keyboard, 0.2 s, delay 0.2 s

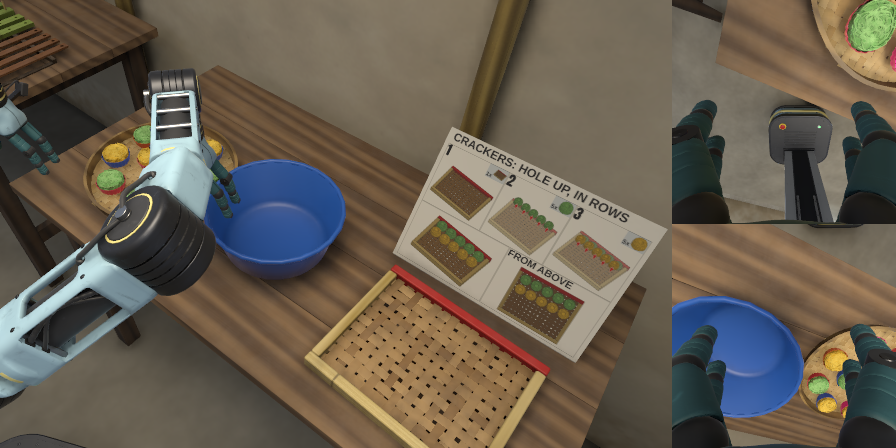R -207 689 654, 0 100 0, -97 0 24, 112, tips 19 -66 131, 19 66 131, -19 66 131, -19 -66 131. L -603 758 811, 0 100 0, 97 0 -24, 112, tips 19 66 131, 19 -66 131, -19 -66 131, -19 66 131. Base. Camera 908, 5 75 66, 100 -6 0

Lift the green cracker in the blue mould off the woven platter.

R> d1 w1 L> d1 w1 B 40 -24 -1.7
